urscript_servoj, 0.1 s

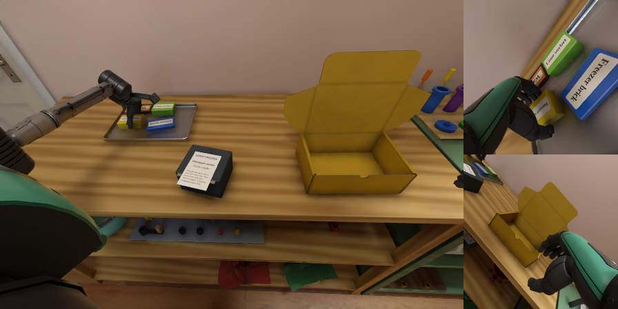R joints 57 92 -57 129 92 -28 -11, 452 -226 1031, 31 18 -94, 67 66 34, 55, tips 15 12 124, 21 82 125, 4 82 126, -13 82 122, -27 85 109. L joints 44 69 -40 65 42 -55 23, 512 672 889, -16 30 -94, -88 -48 -1, 59, tips 15 -9 124, 21 -83 125, 4 -85 125, -13 -83 121, -27 -84 109. Torso joints 283. Base. Head 27 41. Camera 112 38 1339, 61 34 -71, 45 -89 -4
servoj([0.9986, 1.6134, -1.0015, 2.2547, 1.6108, -0.4876, -0.1917]) # right
rq_move(109) # right
set_thumb([0.015, 0.012, 0.124]) # right
set_index([0.021, 0.082, 0.125]) # right
set_middle([0.004, 0.082, 0.126]) # right
set_ring([-0.013, 0.082, 0.122]) # right
set_little([-0.027, 0.085, 0.109]) # right
servoj([0.7629, 1.1982, -0.6981, 1.1278, 0.7292, -0.9566, 0.4065]) # left
rq_move(97) # left
set_thumb([0.015, -0.009, 0.124]) # left
set_index([0.021, -0.083, 0.125]) # left
set_middle([0.004, -0.085, 0.125]) # left
set_ring([-0.013, -0.083, 0.121]) # left
set_little([-0.027, -0.084, 0.109]) # left
set_torso([0.283])
set_base([0.000, 0.000, 0.0000])
set_head([0.4729, 0.7142])

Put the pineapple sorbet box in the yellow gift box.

set_index([0.021, 0.083, 0.125]) # right
set_ring([-0.013, 0.083, 0.122]) # right
set_little([-0.028, 0.084, 0.109]) # right
rq_move(121) # left
set_thumb([0.015, -0.014, 0.124]) # left
set_index([0.021, -0.078, 0.125]) # left
set_middle([0.004, -0.080, 0.125]) # left
set_ring([-0.013, -0.078, 0.121]) # left
set_little([-0.027, -0.079, 0.109]) # left
set_base([0.000, 0.000, 0.0001])
set_head([0.4718, 0.7144])
